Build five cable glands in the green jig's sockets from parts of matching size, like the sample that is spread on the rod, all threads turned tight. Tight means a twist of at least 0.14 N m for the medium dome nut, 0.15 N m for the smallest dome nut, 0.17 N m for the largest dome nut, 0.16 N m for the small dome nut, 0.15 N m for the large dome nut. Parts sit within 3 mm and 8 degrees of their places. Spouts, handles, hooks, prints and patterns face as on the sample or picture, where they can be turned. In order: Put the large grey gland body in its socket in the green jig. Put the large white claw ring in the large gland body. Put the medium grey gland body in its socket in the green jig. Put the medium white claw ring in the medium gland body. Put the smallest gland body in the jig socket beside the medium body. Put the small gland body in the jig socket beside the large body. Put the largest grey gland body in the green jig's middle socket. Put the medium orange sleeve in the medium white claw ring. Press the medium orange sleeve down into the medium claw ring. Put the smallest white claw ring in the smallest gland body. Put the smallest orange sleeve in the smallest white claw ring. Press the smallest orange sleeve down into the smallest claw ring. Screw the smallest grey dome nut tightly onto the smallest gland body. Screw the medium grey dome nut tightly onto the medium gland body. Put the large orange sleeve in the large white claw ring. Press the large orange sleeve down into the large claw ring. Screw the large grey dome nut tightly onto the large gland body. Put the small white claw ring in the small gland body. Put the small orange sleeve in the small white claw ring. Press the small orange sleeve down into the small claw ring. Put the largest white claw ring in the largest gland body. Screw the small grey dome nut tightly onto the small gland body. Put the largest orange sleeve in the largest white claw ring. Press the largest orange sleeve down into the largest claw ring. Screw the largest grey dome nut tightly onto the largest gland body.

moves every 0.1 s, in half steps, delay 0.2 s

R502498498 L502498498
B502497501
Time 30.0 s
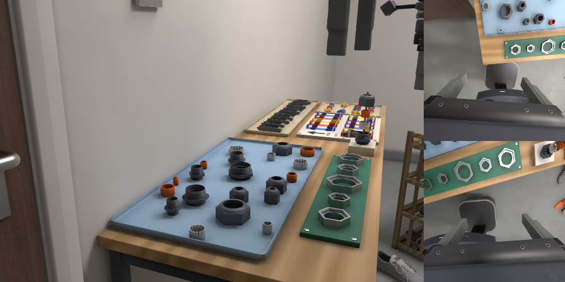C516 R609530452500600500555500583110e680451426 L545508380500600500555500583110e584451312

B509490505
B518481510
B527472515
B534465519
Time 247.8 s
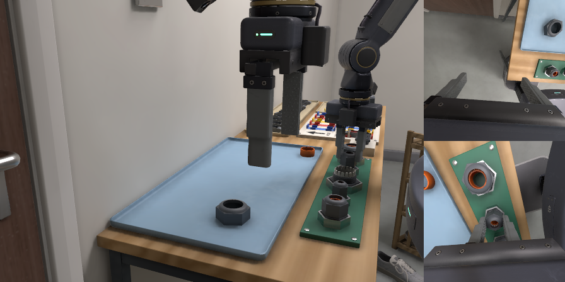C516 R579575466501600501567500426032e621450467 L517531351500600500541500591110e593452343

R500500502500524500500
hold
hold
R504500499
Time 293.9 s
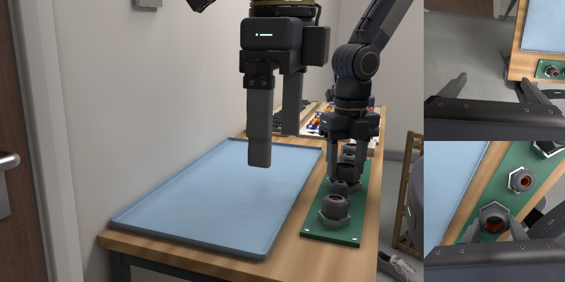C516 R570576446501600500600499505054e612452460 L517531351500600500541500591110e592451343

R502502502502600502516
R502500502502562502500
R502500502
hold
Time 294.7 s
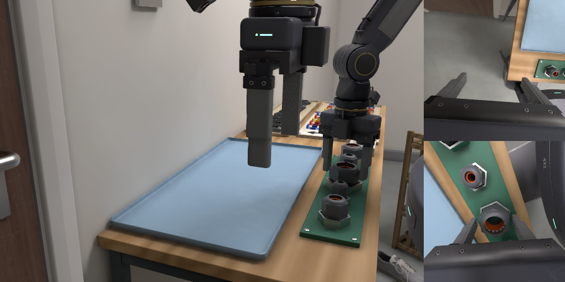C516 R570576446500600501574500433070e613452452 L517531351500600500541500591110e592451344

R502500500500456500500
R502500500500412500500
R502498502498396500500
R502498502500394500500
R502498502500394500500
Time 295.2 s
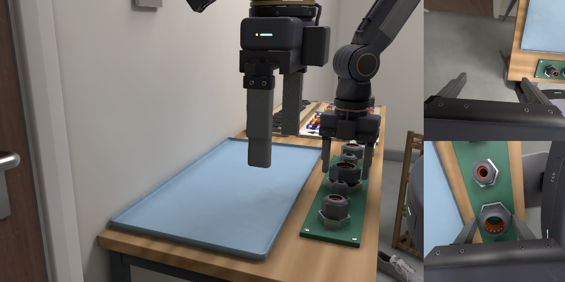C516 R570576446500600501595500469070e612452458 L517531351500600500541500591110e592451344

R502498500500392500500
R502498500500394500500
R502500500500396500500e489508544
R502500502500394500500
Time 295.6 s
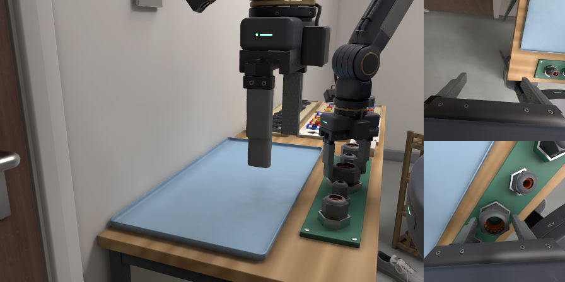C516 R570576446500600500583500556070e610453466 L517531351500600500541500591110e592451343

R502498502500396500500
R504498501500394500500
R504498499500394500500
R502500500500392500500
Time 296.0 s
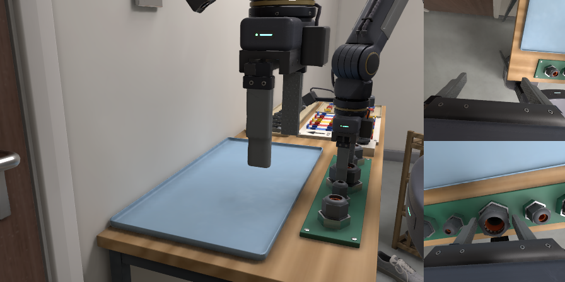C516 R570576446500600500528500596070e608455475 L517531351500600500541500591110e593451343

R502500502500392500500
R502500502500394500500
R504498499500394500500
R502498500500396500500
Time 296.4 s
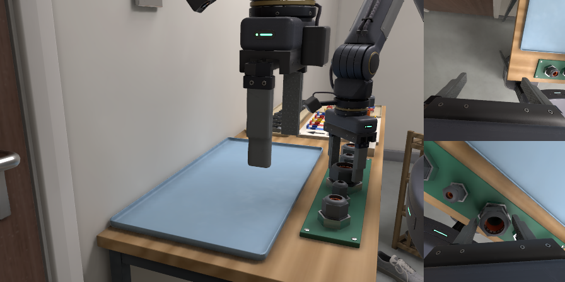C516 R570576446500600500449500586070e606458483 L517531351500600500541500591110e593451343

R502500502500394500500
R502500502500394500500
R502498500500394500500
R502498500500394500500
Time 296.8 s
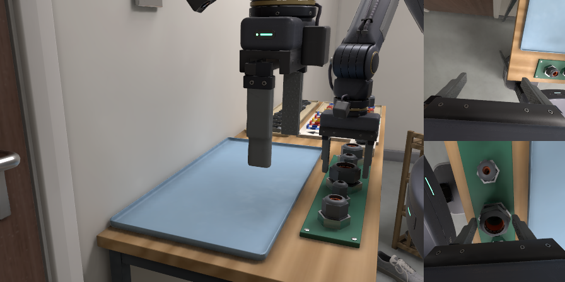C516 R570576446500600500401500514070e603461489 L517531351500600500541500591110e593451343

R502500500500394500500
R502500502500392500500
R502498502500394500500
R502498500498394502500
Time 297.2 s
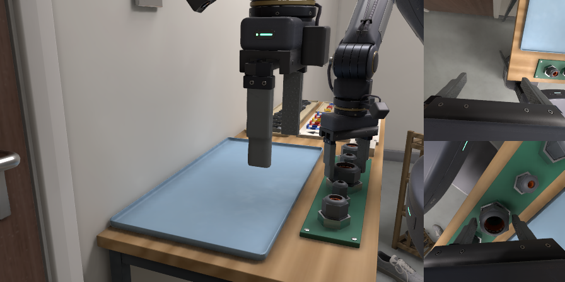C516 R570576446501600500415501447070e601466496 L517531351500600500541500591110e593451343

R502500500498402500477
R502500500500438500500
R502498502500474500500
R504498499500494500500
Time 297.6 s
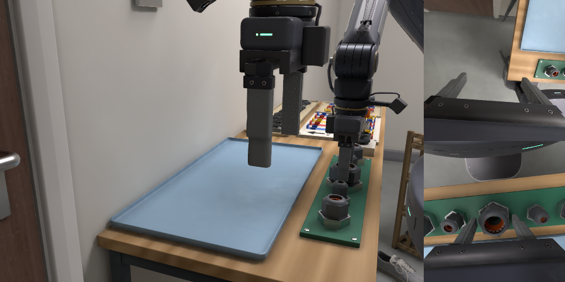C516 R570576446500600500476500403068e599470501 L517531351500600500541500591110e593451343

hold
R502500500
hold
R502500502500500500490
